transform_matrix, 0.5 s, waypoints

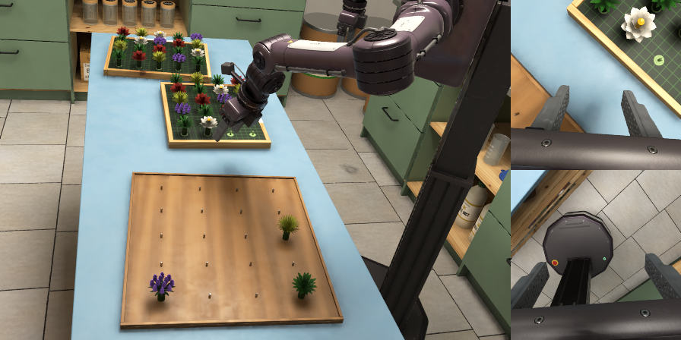R 307 -154 206, 0 0 -100, 0 -100 0, 110. L 436 349 106, 41 -10 -91, -25 -97 -1, 59. Base. Camera -7 1368 780, 27 -77 -57, -90 -42 14
right matrix: 1.000 0.000 -0.002 0.307 0.000 -1.000 -0.002 -0.154 -0.002 0.002 -1.000 0.206; gripper: 0.110
left matrix: 0.876 -0.253 0.411 0.436 -0.232 -0.967 -0.102 0.349 0.423 -0.006 -0.906 0.106; gripper: 0.059
base: 0.000 0.000 0.000

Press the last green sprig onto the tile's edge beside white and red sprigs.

right matrix: 1.000 0.000 -0.002 0.308 0.000 -1.000 -0.002 -0.155 -0.002 0.002 -1.000 0.205
left matrix: 0.867 -0.290 0.404 0.284 -0.264 -0.957 -0.121 0.482 0.422 -0.002 -0.907 0.105; gripper: 0.062
base: 0.000 0.000 -0.001
